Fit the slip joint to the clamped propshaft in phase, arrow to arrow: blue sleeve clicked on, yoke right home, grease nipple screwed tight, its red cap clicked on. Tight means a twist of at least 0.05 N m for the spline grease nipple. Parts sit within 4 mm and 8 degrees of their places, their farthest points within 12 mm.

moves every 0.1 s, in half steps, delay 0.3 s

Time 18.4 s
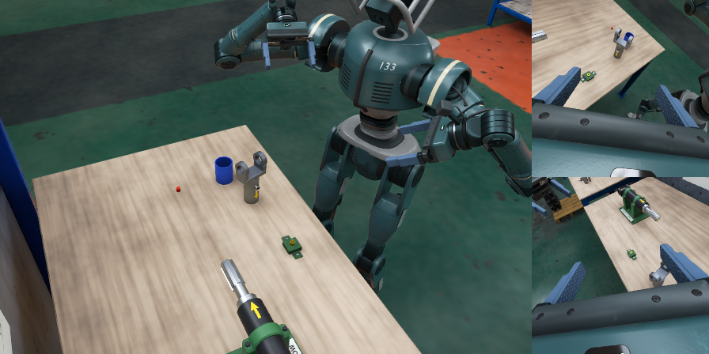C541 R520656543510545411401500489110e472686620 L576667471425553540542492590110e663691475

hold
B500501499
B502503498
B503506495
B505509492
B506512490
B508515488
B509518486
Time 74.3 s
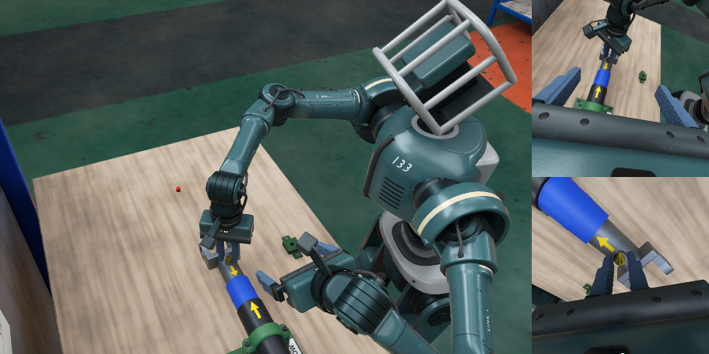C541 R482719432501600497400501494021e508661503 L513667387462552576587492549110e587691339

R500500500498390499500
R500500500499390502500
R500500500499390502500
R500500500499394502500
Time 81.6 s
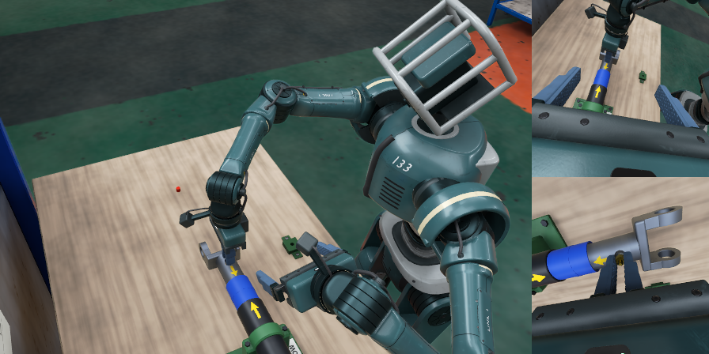C541 R482719432502600497468503595012e509657502 L513667387462552576587492548110e587691339

R500500500500514500504
hold
hold
hold
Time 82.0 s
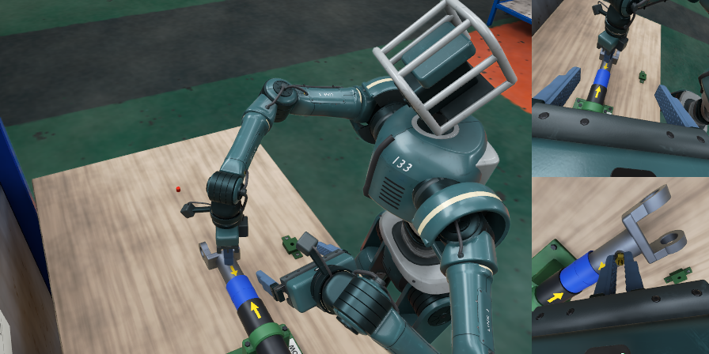C541 R482719432501600497495503600013e509656502 L513667387462552576587492548110e587691339

hold
R500500500500502500516
hold
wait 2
R500492500
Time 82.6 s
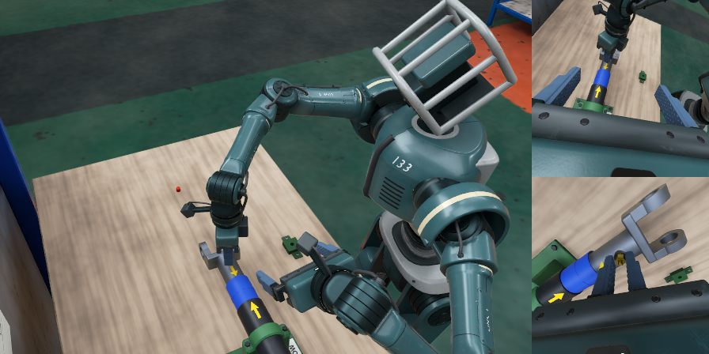C541 R482719432501600497495503600026e509656502 L513667387462552576587492548110e587691339

R500478500
R494468519500500500497e501476515
R480468548
R469474576501500504500
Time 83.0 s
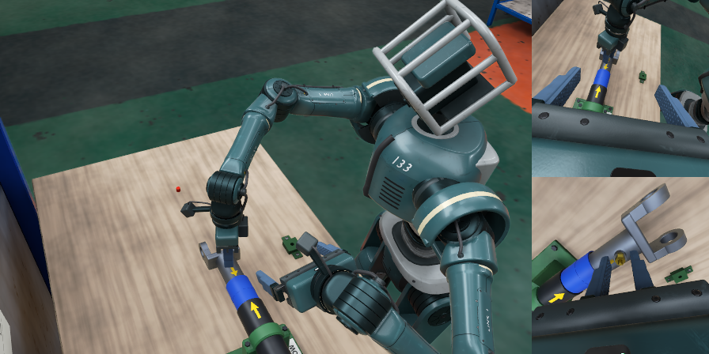C541 R482718432501600497495503600029e509655502 L513667387462552576587492548110e587691339

R461484592502502507500
R459492598501502509500
R459498600501500509500
R457500599501500509500
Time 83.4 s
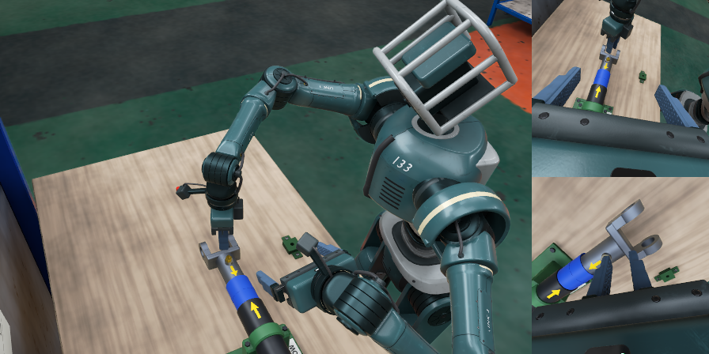C541 R478712444499600497496503600026e508650515 L513667387462552576587492548110e587691339

R459500600501502509500
R459500600501502509500
R459498600501502509500
R459498600501502509500e517498569
